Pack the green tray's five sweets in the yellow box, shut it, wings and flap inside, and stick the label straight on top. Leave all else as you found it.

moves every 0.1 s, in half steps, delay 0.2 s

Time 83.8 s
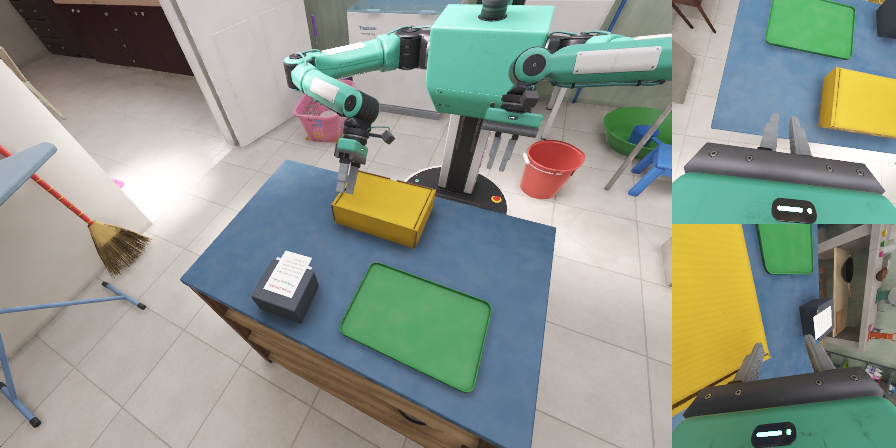C550 R487644394472570435471429436060e457611511 L578632390475585453412500547016e683580395

R428518425481498510492
R430520429482498508500e512526470
R440520439485498506492e513518468
R453518453490498506500
R475512475
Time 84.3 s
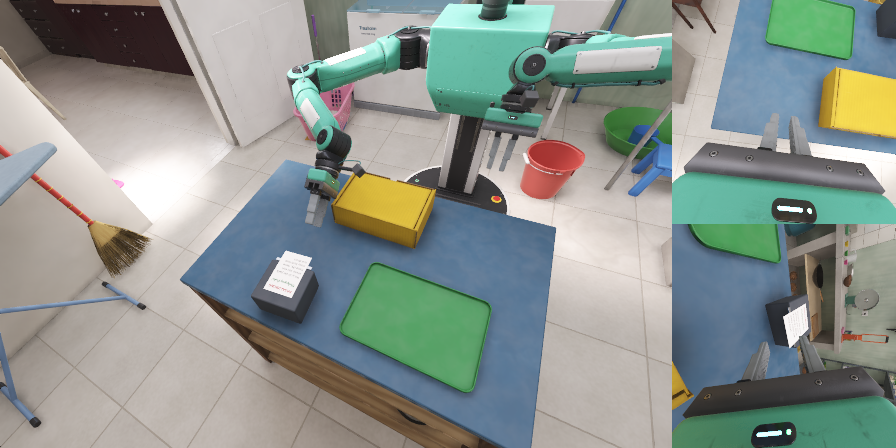C550 R464649371468553422480415451037e458619506 L578631390475585453412500547016e683579395

R495502493497500501500
hold
hold
R493504487
R485512473
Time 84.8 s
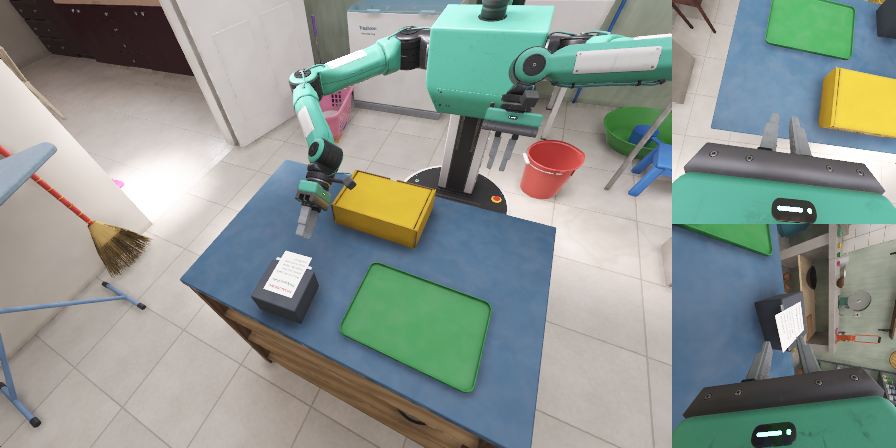C550 R460651366468550420482413453036e460621502 L578631390475585453412500547016e683580395

R485518466
R486520464
R486520467
R490516474500502500494
R496502486
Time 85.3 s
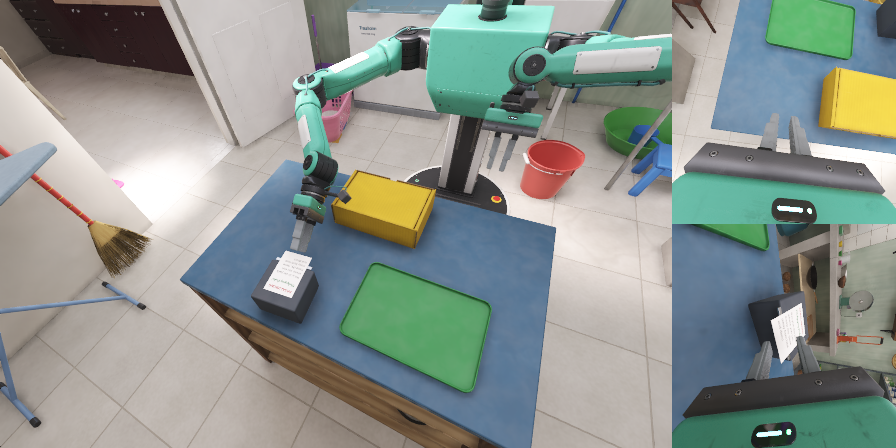C550 R455656358468550420482414453036e463623496 L578632390475585453412500547016e683580395

R499488497
R501482503499500502494
R501484503
R502490501500500500494
hold
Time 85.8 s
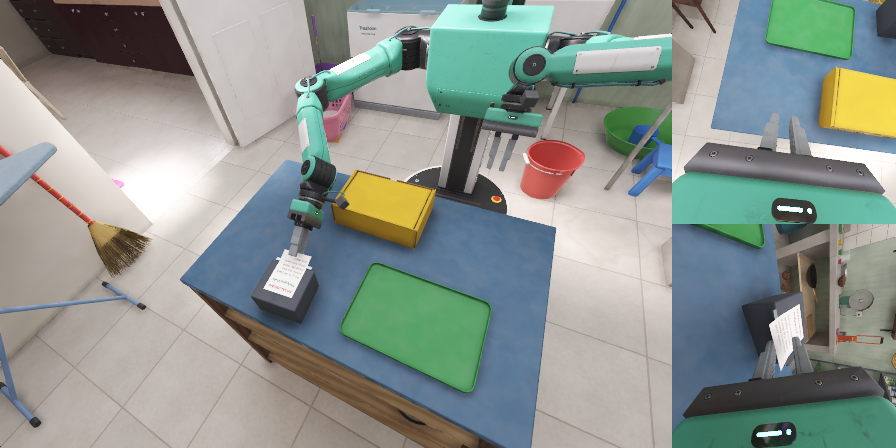C550 R454656355467550420482413454024e465623492 L578631390475585453412500547016e683580395

R502498501500500500494
hold
R501498503500500500496
hold
R501498503498500499497
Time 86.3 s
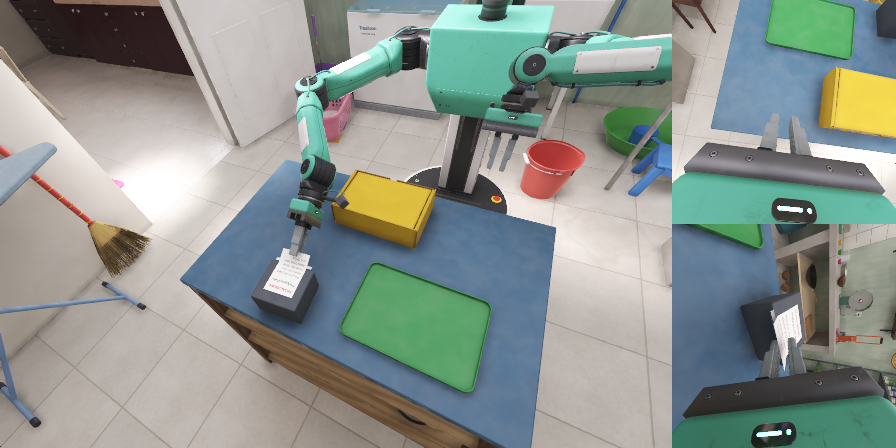C550 R454655355467550420482413453007e465623492 L578632390475585453412500547016e683580395

hold
R502498501500500500500
hold
hold
hold
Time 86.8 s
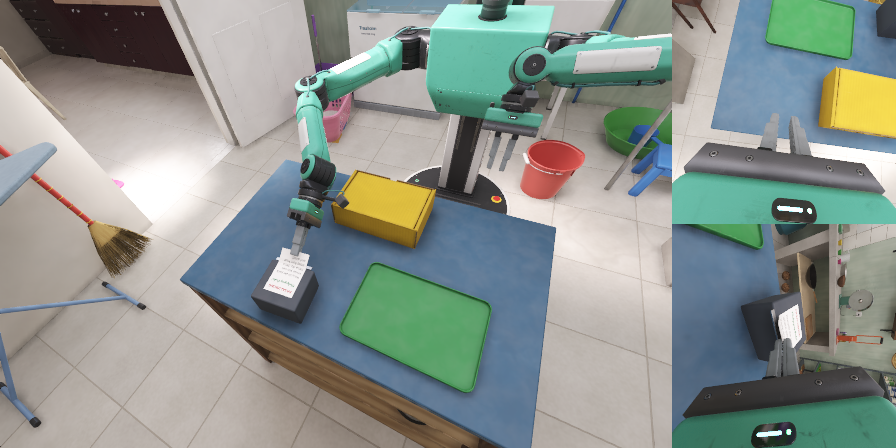C550 R454655355467550420481413454000e465623492 L578631390475585453412500547016e683580395

hold
hold
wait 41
R502472501
R502444501
R503418504
